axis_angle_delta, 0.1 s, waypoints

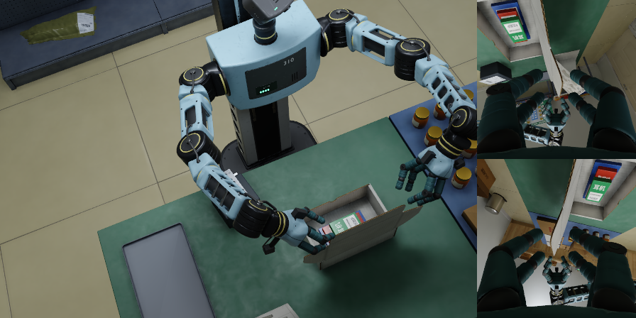R 650 -126 1084, 18 68 -71, -97 0 -25, 34, tips 19 -25 131, 19 25 131, -19 25 131, -19 -25 131. L 651 123 1084, 18 -68 -71, 97 -1 25, 35, tips 18 25 131, 19 -26 131, -19 -25 131, -19 25 131. Base. Camera 1106 -377 2368, -50 10 -86, 39 91 -12

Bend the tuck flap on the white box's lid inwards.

right position: 0.8 1.8 -2.0; rotation: -0.80 -0.17 -0.57 0.6; gripper: 2.4; thumb: 0.0 0.3 -0.1; index: 0.0 -0.4 -0.1; middle: 0.0 -0.5 -0.1; ring: 0.0 0.4 -0.1
left position: 0.5 -1.3 -2.0; rotation: -0.04 0.98 0.20 0.4; gripper: 2.0; thumb: 0.0 -0.4 -0.1; index: 0.0 0.7 -0.1; middle: 0.0 0.6 -0.2; ring: 0.0 -0.6 -0.2
base: 0.0 0.0 0.0
